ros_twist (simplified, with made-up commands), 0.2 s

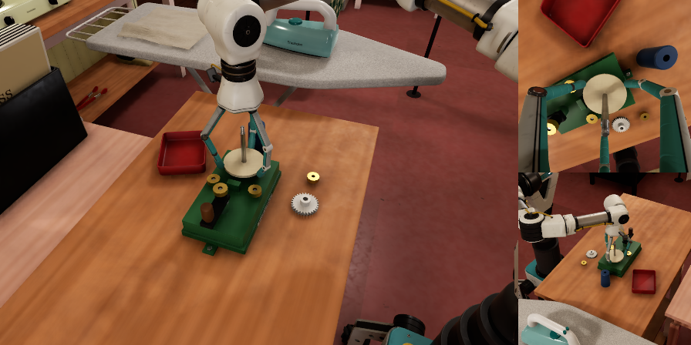R 568 -68 77, 0 0 -100, -77 -63 0, 85, tips 0 -48 199, 42 25 199, -43 24 199. Camera 286 424 598, 32 -64 -70, -90 -44 -1

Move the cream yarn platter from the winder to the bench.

twist: {linear: {x: -0.001, y: -0.002, z: 0.002}, angular: {x: 0.00, y: 0.00, z: 0.02}}
gripper: {position: 0.070}
thumb: {thumb_x: 0.000, thumb_y: -0.010, thumb_z: 0.000}
index: {index_x: 0.001, index_y: -0.001, index_z: -0.002}
middle: {middle_x: -0.001, middle_y: 0.004, middle_z: -0.002}
